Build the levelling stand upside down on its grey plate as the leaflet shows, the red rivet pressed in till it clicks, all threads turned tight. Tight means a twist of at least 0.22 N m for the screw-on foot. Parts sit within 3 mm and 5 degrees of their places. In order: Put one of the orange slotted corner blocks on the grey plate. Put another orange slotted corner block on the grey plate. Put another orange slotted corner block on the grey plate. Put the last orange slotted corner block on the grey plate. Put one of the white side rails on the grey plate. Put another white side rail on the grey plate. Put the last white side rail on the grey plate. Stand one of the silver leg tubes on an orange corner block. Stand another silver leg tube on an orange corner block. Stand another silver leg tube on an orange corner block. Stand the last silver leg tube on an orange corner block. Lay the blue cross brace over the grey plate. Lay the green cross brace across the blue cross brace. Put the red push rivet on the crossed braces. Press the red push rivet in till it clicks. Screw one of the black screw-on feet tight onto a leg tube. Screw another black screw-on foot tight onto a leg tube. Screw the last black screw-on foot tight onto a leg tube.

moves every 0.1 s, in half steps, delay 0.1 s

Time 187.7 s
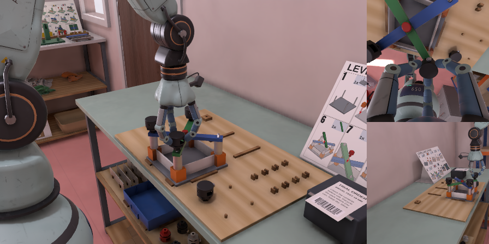C524 R493591432500600500533500406035t500477647i522513646m476513646e445462403

R531498474t500498499i503502500m497503500
R546498468t500499499i506504501m496504500
R551502462t500490498i515508501m486509501
R537502448500500500500t500488497i516509500m486508500
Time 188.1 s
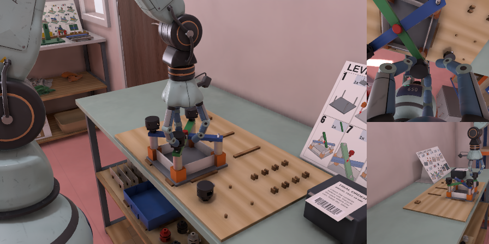C524 R499591428500600501533500406047t500464649i524514646m474515646e448463403

R515500440t500486498i513507500
R487500446t500494500m495503500
R467500455m498501500
R447502473
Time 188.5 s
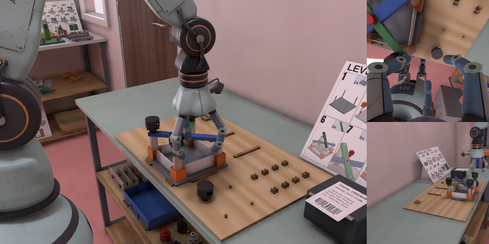C524 R502591415500600501533501405075t500454646i539523647m461523646e447462399

R440502498
R446500526
R462500547t500499500
R489500555
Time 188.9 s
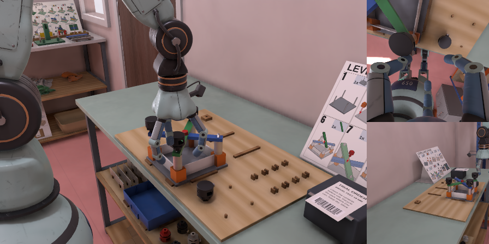C524 R491591417501600500533500405075t500456647i540523647m460523646e440460398

R515500558t500498500
R539502544t500497500
R554502526
R558502498
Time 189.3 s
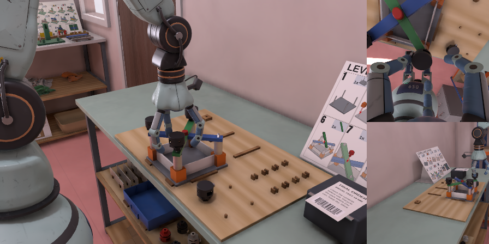C524 R493591427500600500533500406075t500455646i540523647m460523646e444462401

R551500472
R532500454
R510502444
R483502445t500503500
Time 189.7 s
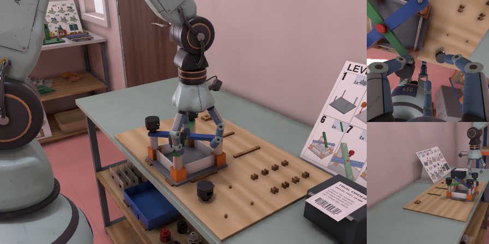C524 R504591421500600501533501406078t500451647i540523647m460523646e450463401

R461500456
R442500479t500502500
R439500505
R452500531
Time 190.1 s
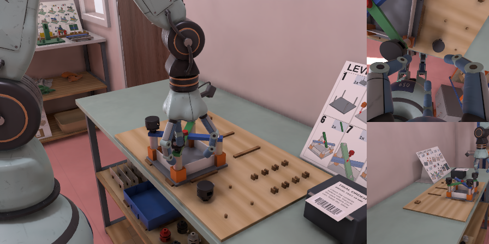C524 R497591413501600501533501405075t500455646i540523647m460523646e444461398

R468500549
R493502556t500498501
R519502556t500497501
R541502541t500496501
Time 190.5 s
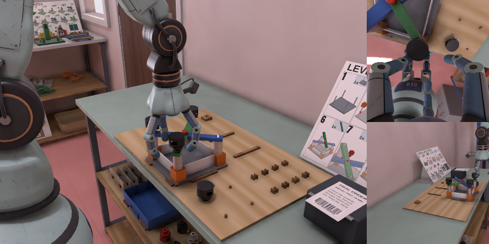C524 R490591423501600500533500406074t500456647i540523647m460523646e443461401

R556500520
R556500491
R548502467
R529502449
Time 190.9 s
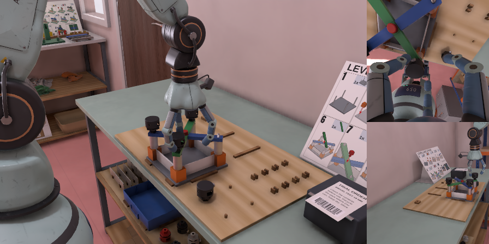C524 R501591426500600500533500406077t500451647i540523647m460523646e450464403

R507500441t500502499
R478500448
R456500462t500503499
R440500485t500502500
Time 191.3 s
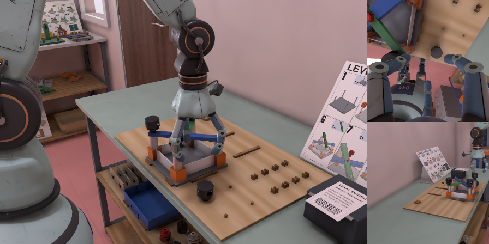C524 R501592414500600501533501405076t500454646i540523647m460523646e447462399

R440500511
R455502536
R474502551t500498500
R500502557t500497500
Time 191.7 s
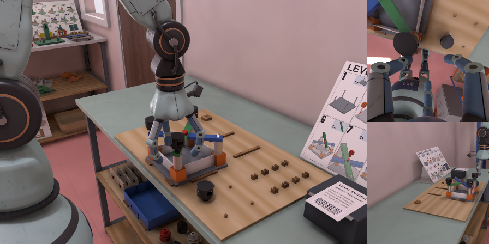C524 R490592418501600500533500406074t500457646i540523647m460523646e441460399

R521500553t500496500
R520500532
Rt500497500
hold
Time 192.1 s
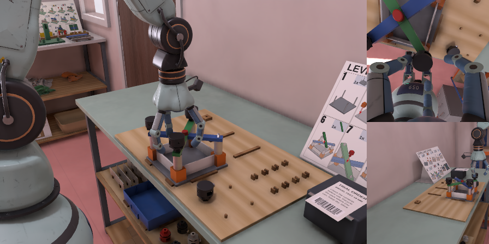C524 R493592427500600500533500406076t500454646i540523647m460523646e445462402

hold
R526500503
R552500503t500501500
R558502485
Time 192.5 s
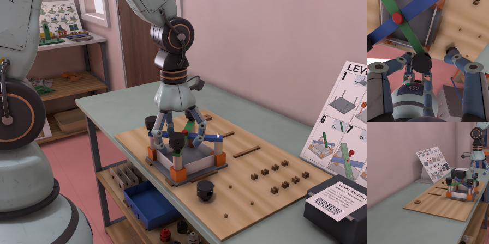C524 R496592427500600501533500406077t500452646i540523647m460523646e448463403

R546502462
R522500448t500503501
R497500441
R471500450
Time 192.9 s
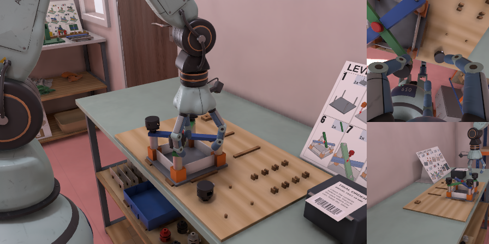C524 R504592421500600501533501406077t500452646i540523647m460523646e451464402

R451502465t500503500
R444502493
R443500516
R459500538
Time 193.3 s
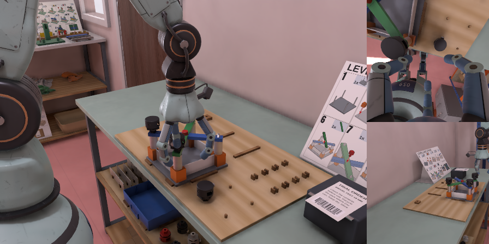C524 R494592414501600501533501405074t500457647i540523647m460523646e442461398

R477500551t500498500
R490502538t500497500
Rt500496500
Rt500496500
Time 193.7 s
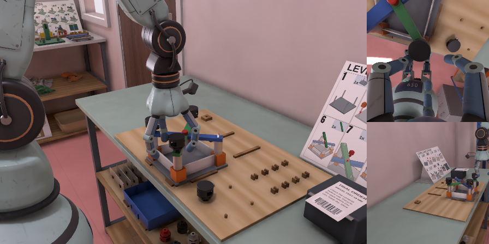C524 R489592422500600500533500406074t500457647i540523647m460523646e442461399

hold
R502498504500494500500t500504500i496497500m504498500
R507498513500456500500
R510500523500418500500t500505500m504498500
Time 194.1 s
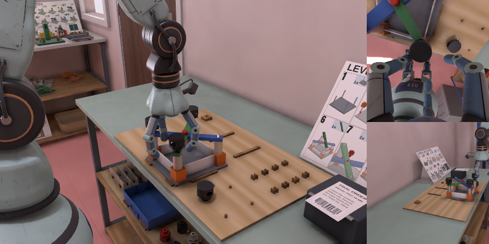C524 R489592422500600500539500408072t500456647i538522647m461522647e442461400

R511500527500402500500t500505500i496498500m504498500
R513500529500398500500t500505500i495498500m504497500
R513500529500400500500t500505500m504497500
R511500527500398500500t500505500i496498500m504497500
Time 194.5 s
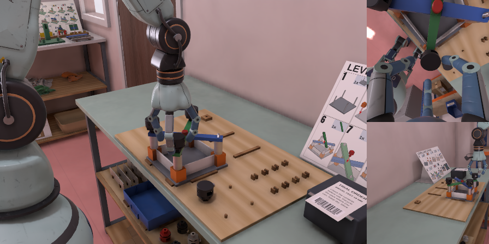C524 R492592428500600500591500458061t500463647i534519647m466520647e445462402

R506500518502396501500t500505500i496497500m504498500
R502500504502398501500t500505500i496497500m505498500
R500500500501398498500t500505500i496497500m504498500
R500500500501404498500t500505500i496498500m504498500
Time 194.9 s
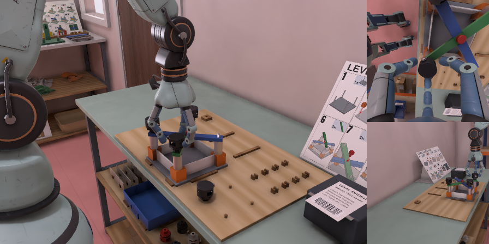C524 R493592431500600500594500535050t500469647i529517647m471517647e446462403

R500500500500442500500t500505500i496498500m504497500
Rt500505500i496498500m504497500
Rt500505500i496498500m504498500
Rt500500499i496498500m504498500
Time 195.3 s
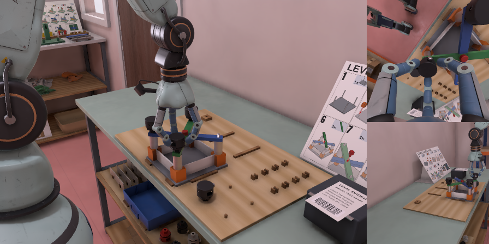C524 R493592431500600501575500566040t500473647i525514647m475514647e446462403

R500500500500506500500t500499499i496498500m504498500
R502500501500514500500t500502500i499500500m501500500
R500500500500534500500t500511497i490495496m510494496
R500500500500558500500t500520493i481489490m519489490
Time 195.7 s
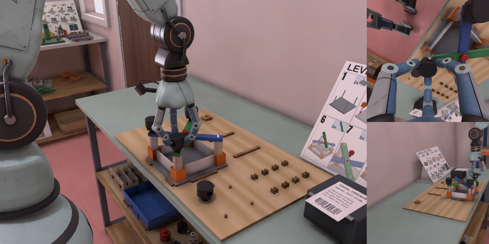C524 R493592431500600501579500562038t500472647i523513647m477513647e446462403

R500500500500580500500t500524488i474485484m526483484
R500500500500594500500t500517492i481489490m518487490
R500498500500602500500m518486490
R500498500500602500500t500519492i479488489m520485489
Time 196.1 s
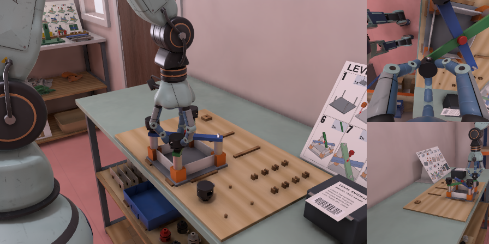C524 R493592431500600500600500500033t500476646i521512646m479514646e446462403

R500498500500602500500t500521490i476486486m522483486
R500498500500602500500t500522489i475486485m523482485
R500498500500604500500
R500498500500602500500t500522490
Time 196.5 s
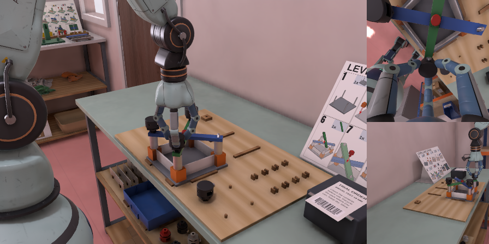C524 R493592431500600500572500430033t500476646i521512646m479514646e446462403

R500498500500594500500
R500498500500580500500
R500498500500568500500
R500498500500554500500t500519491i478487488m520483487
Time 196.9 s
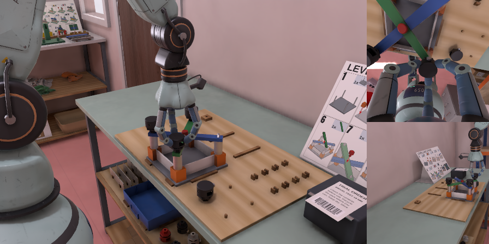C524 R493592431500600500519500402033t500476646i521512646m479514646e446463403

R500498500500530500500t500515494i483490492m515485491
R500498500500510500500
Rt500517493i482489491m517484490
Rt500519492i479488489m519483488
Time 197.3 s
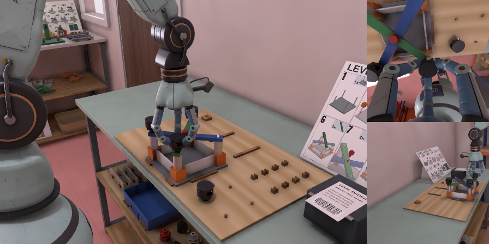C524 R493592431500600500493500400034t500475646i521512646m479513646e446463403

R499498502500504500500t500522490i475486486m523481485
R499498502500520500500
R500498500500536500500
R500498500500540500500
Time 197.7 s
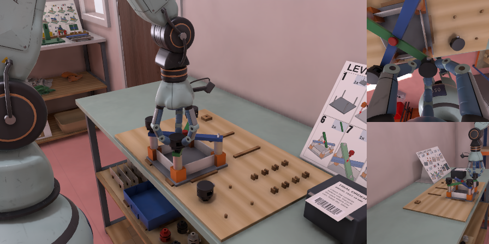C524 R493592431500600501480501402033t500475646i521512646m479513646e446462403

R499498502500534500500
R499498502500520500500
hold
hold
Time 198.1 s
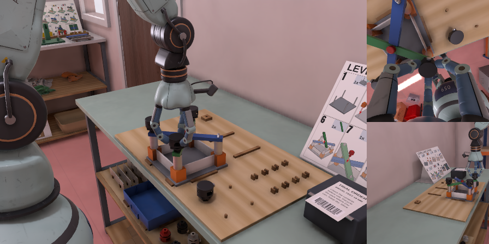C524 R493592431500600501464501407033t500476646i521512646m479513646e446462403

R500498500500520500500m522480485
R500498500500540500500
R499498502500540500500
R499498502500532500500
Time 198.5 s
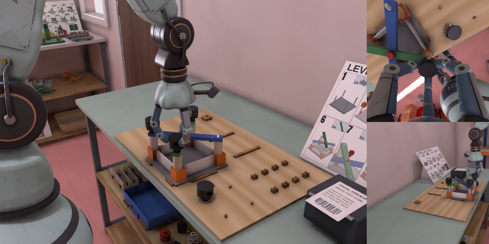C524 R493592431500600501445501417033t500475646i521512646m479513646e446462403

R499498502500518500500
hold
Rm521479485
hold
Rt500517493i481490490m516483490
R500496500t500506498i493496497m506494497
Rt500499500i501500500m499501500
R500498503500496500500t500497500i503502500m497502500
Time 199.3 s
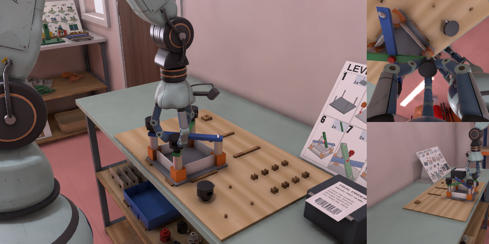C524 R493592431501600501439501421035t500475647i522512646m479514646e446462403

R500498500500488500500t500495500i504502500m496502500
R500500500499470502500t500485500i512508500m487506500
R500500500499450502500t500487500
R500500500500422500500t500491499i508506500m491504500
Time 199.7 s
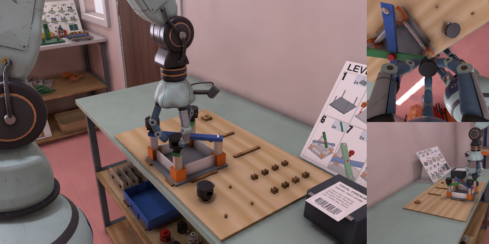C524 R493592431500600500452500412052t500465647i529516646m471518647e446462403

R500500500501398498500i503502500
R500500500500388500500
R500500500500386500500
R500502500500384500500
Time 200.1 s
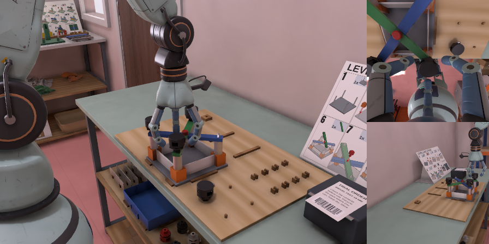C524 R493592431500600500527500404064t500460646i535520646m465520646e446462403

R500500500500386500500
R500500500500386500500
R500500500500386500500
R500500500500386500500
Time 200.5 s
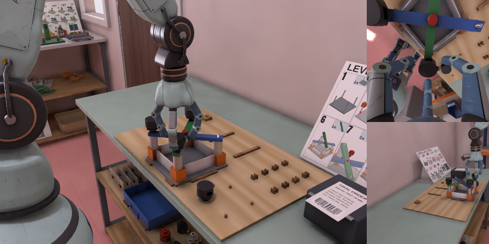C524 R493592432500600500586500449065t500460646i535520646m465520646e446462403

R500500500500384500500
R500500500500386500500
R500500500500386500500
R500500500500386500500
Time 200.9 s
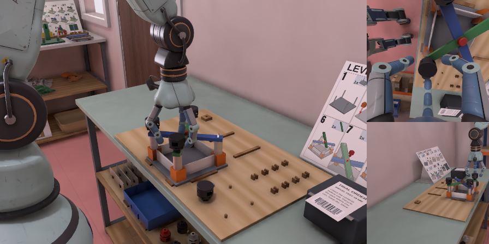C524 R493592432501600500590499544065t500460646i535520646m465520646e446462403

R500500500500386500500
R500500500500386500500
R500500500500386500500
R500500500500384500500
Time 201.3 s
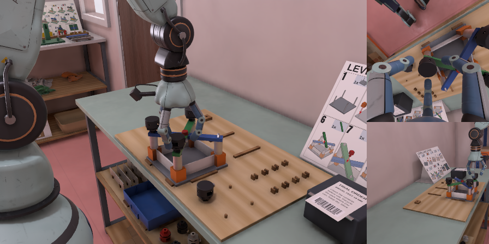C524 R493592432500600501525499597065t500460646i535520646m465520646e446462403

R500500500500392500500
R500500500500436500500
R500500500500478500500
hold
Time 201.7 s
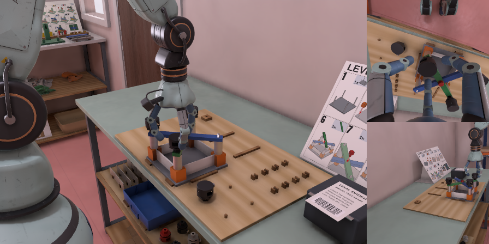C524 R493592431500600501463499593065t500460646i535520646m465520646e446462403

hold
Rt500504500i496498500m504497500
hold
Ri496498500
Rt500504500i496498500m504498500
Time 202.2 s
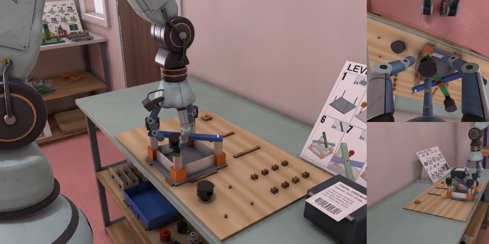C524 R493592432500600501463499593058t500463646i532518647m468518646e446462403

Rt500504500i496498500m504498500
Ri496498500m504498500
Rt500504500i496497500m504498500
Rt500504500i496497500m504498500
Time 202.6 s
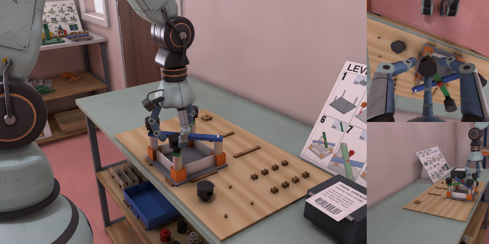C524 R493592432500600501463499593049t500467646i528516646m472516646e446462403

Ri496497500m504498500
Rt500504500i496498500m504498500
Rt500504500i496498500m504498500
Ri496498500m504498500
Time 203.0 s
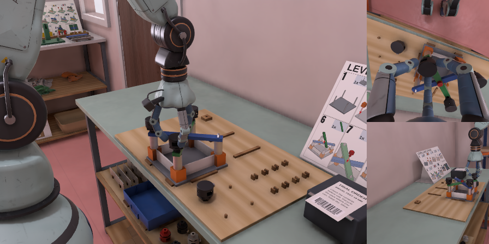C524 R493592432500600501463499593040t500471646i524514646m476514646e446462403

Rt500504500i500501500m501499500
Rt500503499i494497498m505497498
Rt500511495i484491492m516491492
Rt500517492i476486487m524486487
Rt500514494i481489490m519489490
Rt500513495m518490491
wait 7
R500500500500506500500
